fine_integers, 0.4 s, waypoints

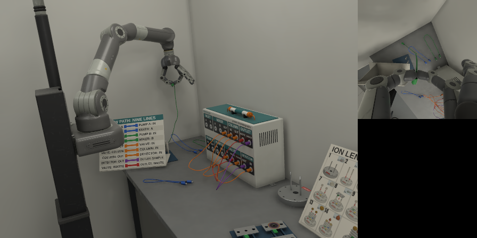R 608 417 409, 7 5 -100, 86 -50 3, 0, tips 0 -15 157, 30 111 167, 0 7 160, -30 112 167. Base. Camera -117 -1414 689, 36 90 -25, 91 -39 -11
60831,41667,40881,-27109,-15590,-1336,0,0,-1457,15738,3034,11136,16717,0,740,16024,-3034,11151,16724,0,0,0

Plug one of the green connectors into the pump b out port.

61903,40825,48083,-25008,-18899,-2104,0,0,-1163,15595,3034,11123,16729,0,230,15684,-3034,11078,16786,-24,0,-1
